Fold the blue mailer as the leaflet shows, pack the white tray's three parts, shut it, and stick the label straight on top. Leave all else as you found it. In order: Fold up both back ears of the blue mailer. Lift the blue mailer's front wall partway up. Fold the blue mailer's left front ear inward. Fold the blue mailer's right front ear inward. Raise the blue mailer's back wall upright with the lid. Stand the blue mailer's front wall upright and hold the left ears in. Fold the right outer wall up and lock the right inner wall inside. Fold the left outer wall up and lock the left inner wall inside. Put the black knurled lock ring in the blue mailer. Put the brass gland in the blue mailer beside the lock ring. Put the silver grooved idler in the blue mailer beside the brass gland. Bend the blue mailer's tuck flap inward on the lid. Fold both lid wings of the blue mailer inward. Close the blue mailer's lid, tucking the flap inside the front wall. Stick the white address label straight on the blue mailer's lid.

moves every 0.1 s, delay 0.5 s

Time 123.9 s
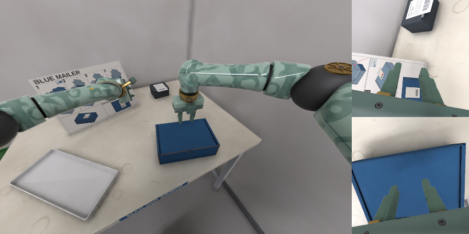C542 R511590341498600507597500526041e574528301 L436584397505553585534579448033e398545288 E500542

hold
B501499499
B504495497
B508490493
B512485489
B515481486
L501500500 B518478485
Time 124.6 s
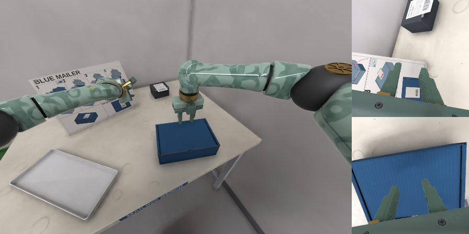C542 R511590340499600507596500526041e574528301 L436584397505553585534579448033e398545288 E500542

B518478484
B518478485
R499499499 B516480486
B514483488
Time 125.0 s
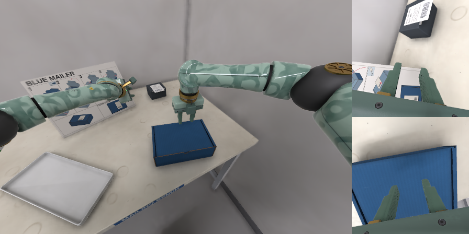C542 R511590340499600507596500526041e576528301 L436584397505553585534579448033e399545290 E500542

B510488491
B506493495
hold
hold
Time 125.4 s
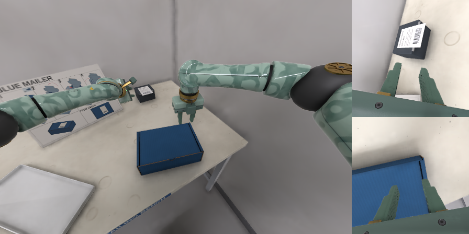C542 R511590340498600506596500526041e574528301 L436584397505553584534579448033e397545288 E500542

hold
hold
hold
L501514510508500505500
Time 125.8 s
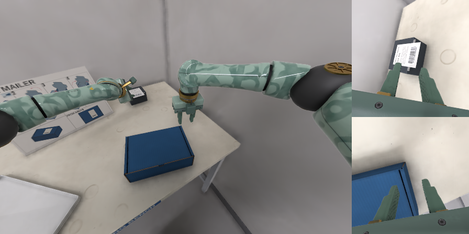C542 R510590340498600506596500526041e574528301 L436584397505553584534579448033e397545288 E500542

L502528520516501510500
L505535525519502512500
L505531525518502511500
L503523522513501508500
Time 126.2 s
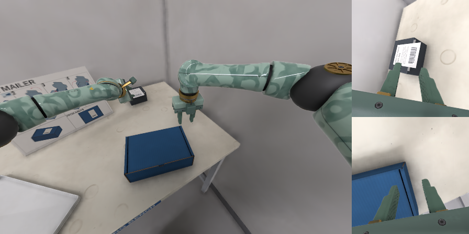C542 R510590340498600507596500526041e574528301 L436584397505553584534579448033e397545288 E500542

L501513521507501504500
L500506521503500502500
L500503520501500501467
L500500512
